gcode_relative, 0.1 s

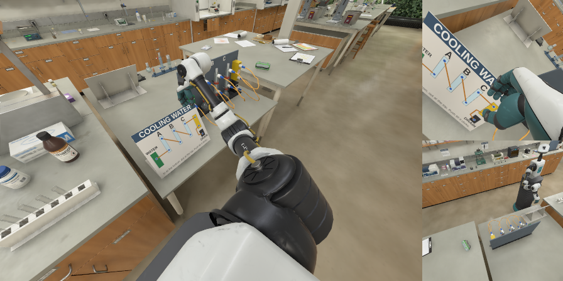R 521 -464 353, -13 -2 -99, 98 13 -13, 26, tips 14 26 124, 21 67 125, 4 68 126, -13 68 122, -28 70 110. Base. Head -51 49. Camera 42 -66 777, 42 -51 -75, -77 -63 0

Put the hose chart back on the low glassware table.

M2
